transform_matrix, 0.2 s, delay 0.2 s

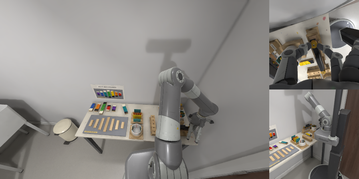R 322 -399 142, 0 0 -100, -86 51 0, 17, tips 0 -21 176, 30 125 157, 0 19 178, -30 125 157. Base. Camera 23 146 923, 73 -10 -67, -13 -99 0
matrix: -0.512 -0.859 -0.002 0.322 -0.859 0.512 0.001 -0.399 0.000 0.002 -1.000 0.142; gripper: 0.017; thumb: 0.000 -0.021 0.176; index: 0.030 0.125 0.157; middle: 0.000 0.019 0.178; ring: -0.030 0.125 0.157
base: 0.000 0.000 0.000

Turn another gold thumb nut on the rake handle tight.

matrix: -0.862 -0.506 0.003 0.322 -0.506 0.862 0.000 -0.398 -0.002 -0.001 -1.000 0.147; gripper: 0.016; thumb: 0.000 -0.020 0.176; index: 0.030 0.126 0.156; middle: 0.000 0.017 0.178
